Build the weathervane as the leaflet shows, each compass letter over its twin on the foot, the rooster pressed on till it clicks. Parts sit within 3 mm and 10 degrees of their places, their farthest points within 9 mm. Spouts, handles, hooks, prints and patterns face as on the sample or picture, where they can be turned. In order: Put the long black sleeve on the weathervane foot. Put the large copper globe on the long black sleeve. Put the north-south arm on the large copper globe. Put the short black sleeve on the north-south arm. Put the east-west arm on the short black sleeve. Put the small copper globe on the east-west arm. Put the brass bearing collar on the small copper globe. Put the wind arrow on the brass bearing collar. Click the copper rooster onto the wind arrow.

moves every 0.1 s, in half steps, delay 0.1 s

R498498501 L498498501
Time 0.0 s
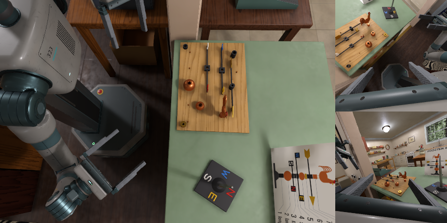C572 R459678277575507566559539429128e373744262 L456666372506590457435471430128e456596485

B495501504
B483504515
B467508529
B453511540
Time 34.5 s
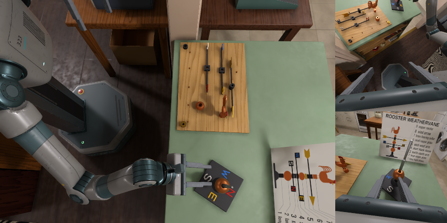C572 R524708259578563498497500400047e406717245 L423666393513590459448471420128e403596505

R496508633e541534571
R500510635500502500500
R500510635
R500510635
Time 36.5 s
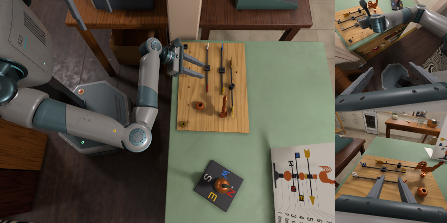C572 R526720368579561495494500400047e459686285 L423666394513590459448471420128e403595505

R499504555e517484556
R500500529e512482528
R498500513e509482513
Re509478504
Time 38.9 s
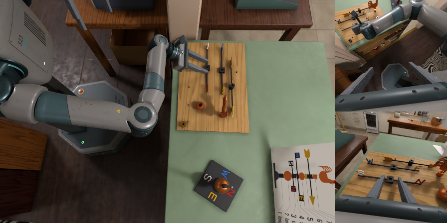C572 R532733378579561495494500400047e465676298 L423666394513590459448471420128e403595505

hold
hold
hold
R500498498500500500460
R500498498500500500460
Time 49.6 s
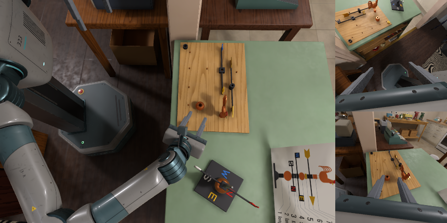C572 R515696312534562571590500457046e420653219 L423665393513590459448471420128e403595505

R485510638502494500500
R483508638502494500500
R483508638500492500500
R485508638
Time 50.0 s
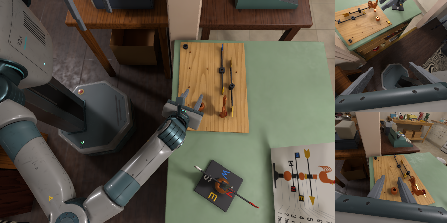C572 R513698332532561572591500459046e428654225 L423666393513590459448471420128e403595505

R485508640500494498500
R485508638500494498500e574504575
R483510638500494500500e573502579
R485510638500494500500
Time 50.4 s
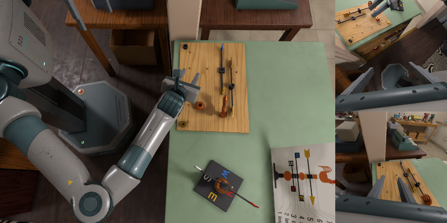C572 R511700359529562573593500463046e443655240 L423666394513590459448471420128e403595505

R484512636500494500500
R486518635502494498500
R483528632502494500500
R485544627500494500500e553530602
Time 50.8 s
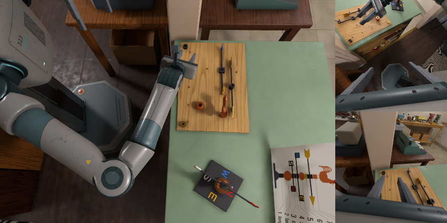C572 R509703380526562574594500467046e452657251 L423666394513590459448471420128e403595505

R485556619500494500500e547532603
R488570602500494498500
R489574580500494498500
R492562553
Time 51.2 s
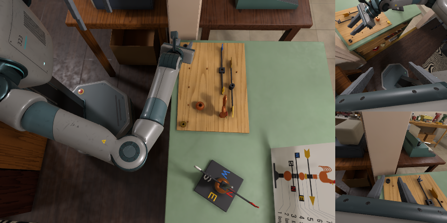C572 R507713400523562575595500470046e460662268 L423666394513590459448471420128e403595505

R494542530
R496522513502500500500
hold
hold
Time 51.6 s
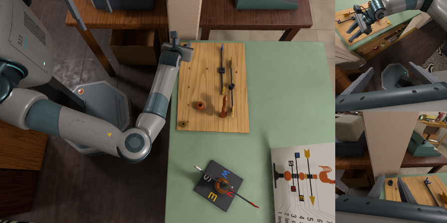C572 R506721405522562575596500472046e462668275 L423666394513590459448471420128e403595505

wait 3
R498498498
R499498496
hold
hold
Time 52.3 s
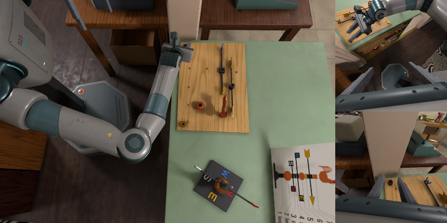C572 R506721405522561576596500472046e462669275 L423666394513590459448471420128e402595505

hold
R499508504
R500522510
R504544520
R507560525
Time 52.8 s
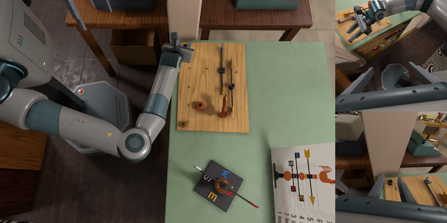C572 R507722406522561576596500472046e462669276 L423666394513590459448471420128e402595505

R509560525
R506550521
R505534513
R500520508
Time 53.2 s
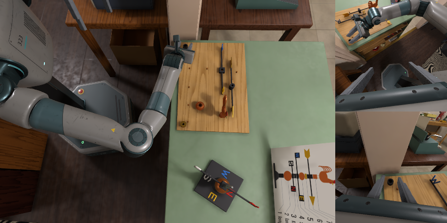C572 R509732410522562576596500472046e462675281 L423666394513590459448471420128e403595505

R500510502
R498504500
hold
hold
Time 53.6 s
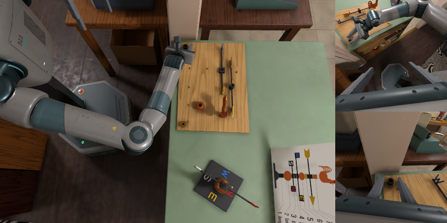C572 R509735411522561576596500472046e461677283 L423666394513590459448471420128e402595505

hold
R496496499500498500460
R498496498500498500460
R498496498500500500471
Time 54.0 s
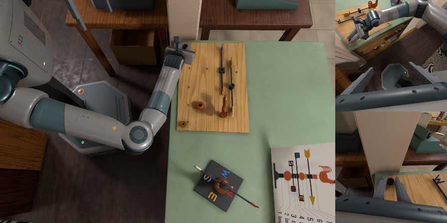C572 R509735411522561576596500472022e461677283 L423666394513590459448471420128e402595505

hold
R498492500
R498480498e507484503
R499460494
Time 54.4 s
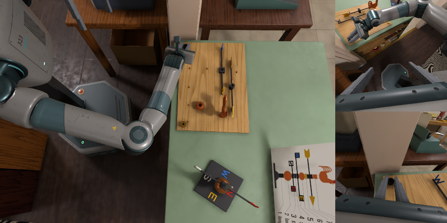C572 R509735411522561576596500472022e462677283 L423666394513590459448471420128e402595505

R501438484500504500500
R508420460500510500500
R517414429500520500500
R523418402500526500500
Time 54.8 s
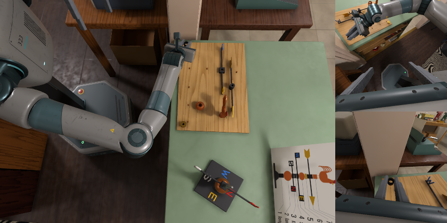C572 R510724407525562575595500468022e462672280 L423666394513590459448471420128e402595505

R528430382500532500500e470472408
R530440374500534500500e463478407
R533450369500536500500e460480412
R533454369500536500500e457482415
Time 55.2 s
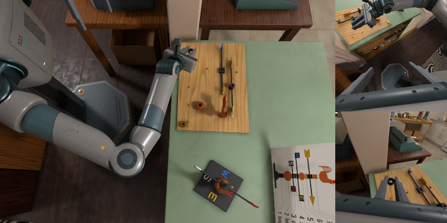C572 R516712384540562568586500449022e456666260 L423666394513590459448471420128e402595505

R533456367500538500500e456482421
R533456367500538500500e455482425
R532456365500538500500e453482430
R532456365500536498500e455476436
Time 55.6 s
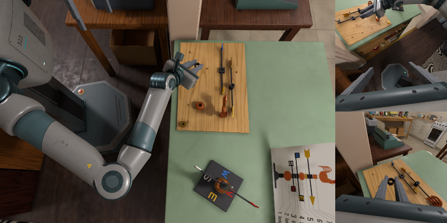C572 R522704361554562557572500431022e447663246 L423666394513590459448471420128e403595505

R532456365500536498500
R530456365500536500500
R530456364498538500500
R530456364498538500500e458476453
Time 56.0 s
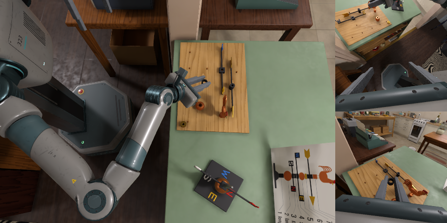C572 R527698341564561546558500419022e441660238 L423666394513590459448471420128e403595505

R530456365498538500500e458476455
R530456365500538500500e462472461
R528456364500538500500
R528454364500538498500
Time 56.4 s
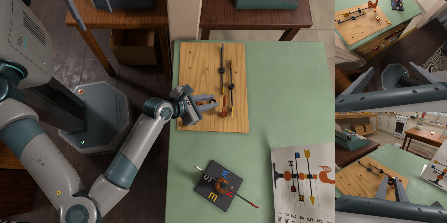C572 R533690314573562528536500407022e431654228 L423666394513590459448471420128e402595505

R528456364500538498500
R528456364500538500500
R528454364500538500500e476478480
R526454362498538500500
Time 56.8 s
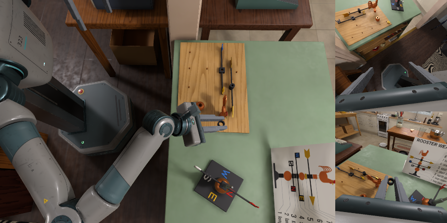C572 R537684293578562514517501401022e427652224 L423666393513590459448471420128e402595505

R524454365498538498500
R524456363498538500500
R524454365500538500500
R523456369500536500500
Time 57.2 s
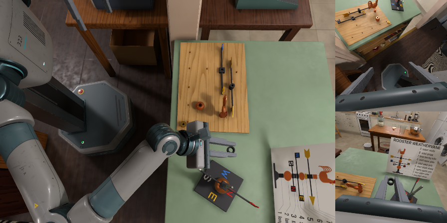C572 R542676270579562496495500400022e423649221 L423666393513590459448471420128e403595505

R521460378500534498500e502482500
R517466401498528498500e502486502
R511472431498520498500
R504484460498512500500
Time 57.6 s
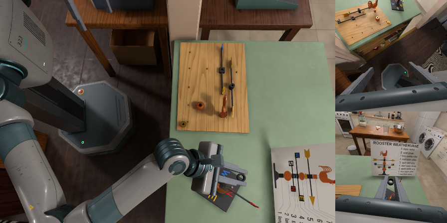C572 R546670249576562481476500403022e422646220 L423666393513590459448471420128e403595505

R500490482
hold
hold
hold
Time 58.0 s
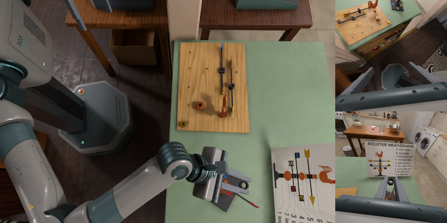C572 R547669245576562478472500404022e422645221 L423666393513590459448471420128e403595505

hold
hold
hold
R497498505
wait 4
R485498499
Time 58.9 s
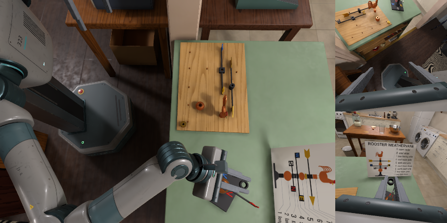C572 R547669246575562478472500404022e423645221 L423666393513590459448471420128e403595505

R473500495
R460506492500502498500
R456514493
R466522494
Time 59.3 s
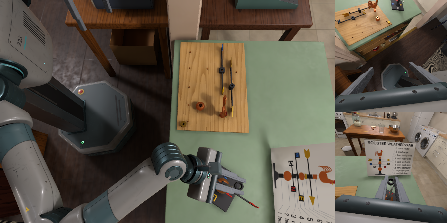C572 R541671244576561477472500404022e418646218 L423666393513590459448471420128e403595505

R482526500
R494532501
R498538502
R498554502
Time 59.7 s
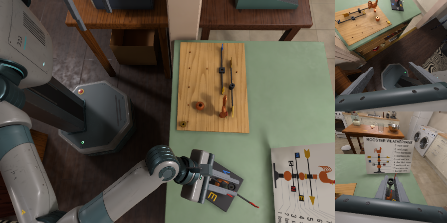C572 R540675244576561477472500404022e416647217 L423666393513590459448471420128e403595505

R498572500
R498574502
R498568502
R496560503
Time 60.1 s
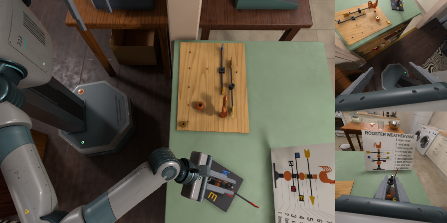C572 R540687244576561477471500404022e415650216 L423666393513590459448471420128e403595505

R496560503
R496564501e500516502
R498566502e503516504
R498552502e505508503
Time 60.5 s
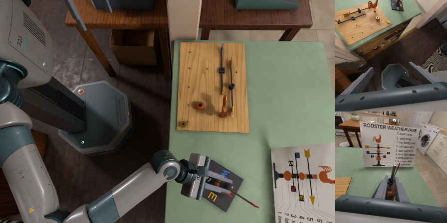C572 R540699244576561477471499404022e415653217 L423666393513590459448471420128e403595505

R498534502e505508503
hold
R496502503
hold
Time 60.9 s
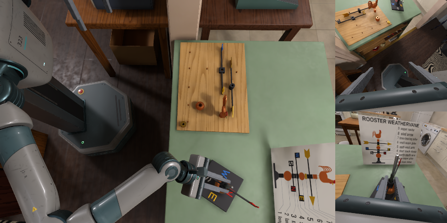C572 R540705244576561477472500404022e415655217 L423666393513590459448471420128e403595505

hold
hold
R498498502500500500516
hold
hold
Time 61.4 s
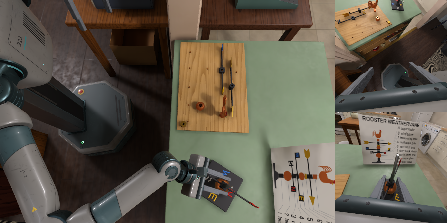C572 R540705244576561477472500404038e415655217 L423666393513590459448471420128e403595505

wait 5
R498494500
hold
hold
hold
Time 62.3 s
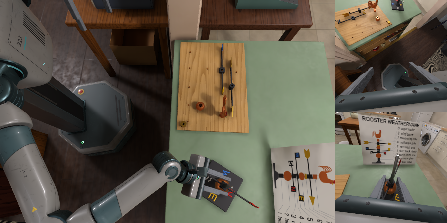C572 R540705244576561477471500404038e415655217 L423666393513590459448471420128e403595505

R488490502
R477482509
R463468528500498500500
R455460552502498502510
R462464585500496502500
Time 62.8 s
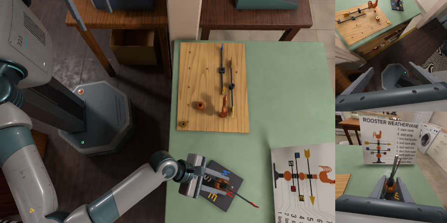C572 R537702245576561477472500404038e413654216 L423666393513590459448471420128e403595505

R475476611501496504500
R494490632501494504500
R505500640501494506500e580516551
R510504641501492504500e588516564
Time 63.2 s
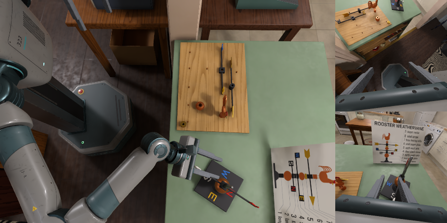C572 R532698262575563480474500403048e418654219 L423666393513590459448471420128e402595505

R512504640501492504500e589512570
R512504640501494504500
R512504640501494504500
R512506640501494504500
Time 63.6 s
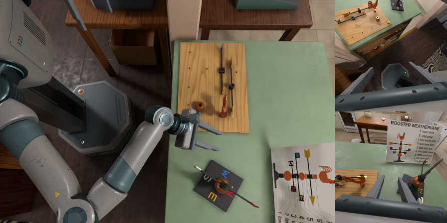C572 R535699286574565483478500402048e433657230 L423666393513590459448471420128e403595505

R511506638501494504500
R511504638501494504500e576512593
R511504638501492504500e573508600
R511504638501492504500e567506601
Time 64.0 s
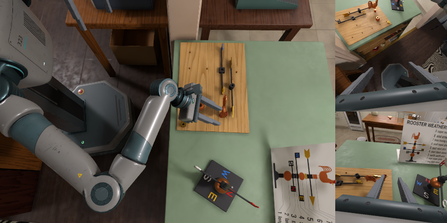C572 R537701310573567486482500402048e447660245 L423666394513590459448471420128e403595505

R513504638501492504500e562510606
R513504638501494504500e559508615
R511508638501494504500e554506616
R511514638501494504500
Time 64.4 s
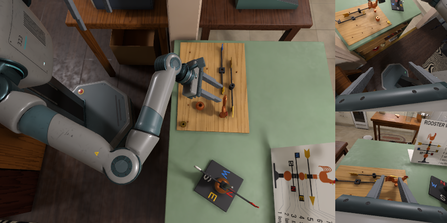C572 R540702334572569489486500401048e458661263 L423666394513590459448471420128e403595505

R510524635501492504500
R510538631501492506500
R510554620501492506500
R508568602501492504500
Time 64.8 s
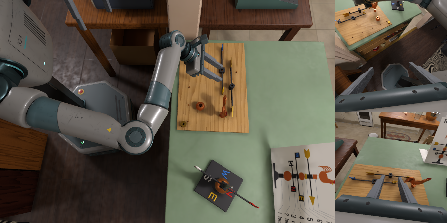C572 R542706357570571492490499401048e465663283 L423666394513590459448471420128e402595505

R506574582502492502500
R503562555502494502500
R500544531
R500522512
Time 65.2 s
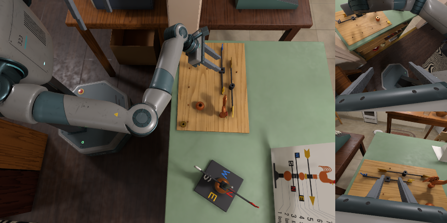C572 R543718373568573495494500400048e467670297 L423666394513590459448471420128e402595505

hold
R498502500
hold
hold
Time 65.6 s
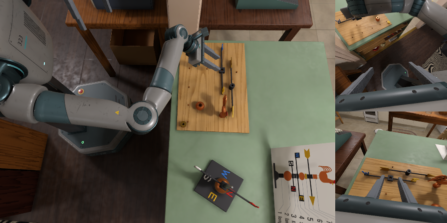C572 R544721375568573496494500400048e466671298 L423666394513590459448471420128e402595505

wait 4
R497498496
hold
hold
hold
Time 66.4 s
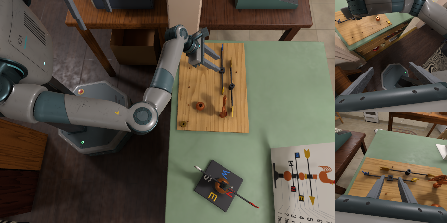C572 R544721375568573496494500400048e466671298 L423666394513590459448471420128e402595505

R504510499
R510522498
R520544498
R526558497
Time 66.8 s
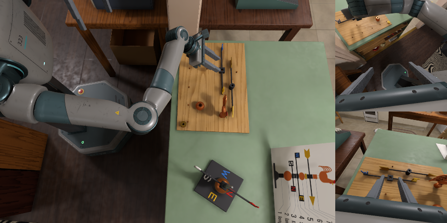C572 R545724375568573496494500400048e466672298 L423666394513590459448471420128e402595505

R526558497
R520548498
R514532499
R508520498
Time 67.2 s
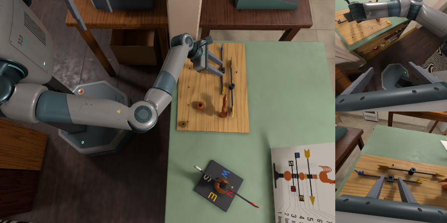C572 R549733374568573496494500400048e465677301 L423666394513590459448471420128e402595505

R504510497500500500500
hold
hold
hold
R498498498500500500460
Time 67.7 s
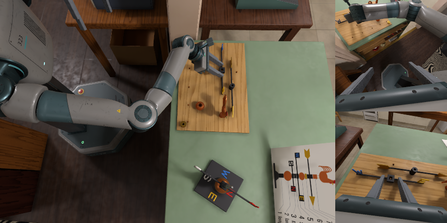C572 R550736374568573496494500400048e465678302 L423666394513590459448471420128e402595505

R498496498500500500460
R498496498500500500466
hold
hold
R500486498
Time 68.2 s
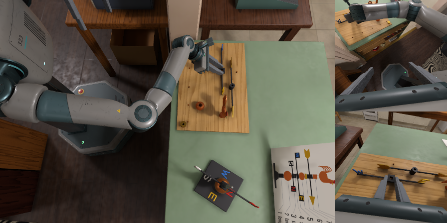C572 R550736374568573496494500400025e465678302 L423666394513590459448471420128e402595505

R498472498e506482501
R498448498
R497428496
R498402490
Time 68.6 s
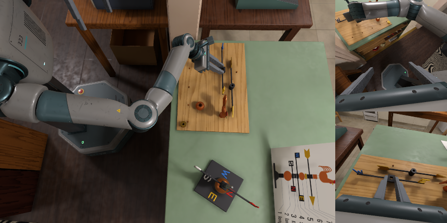C572 R550732374568573496494500400025e465676301 L423666394513590459448471420128e402595505

R496386480500502500500
R495374466500504500500
R492376451500508500500
R492386430500510500500
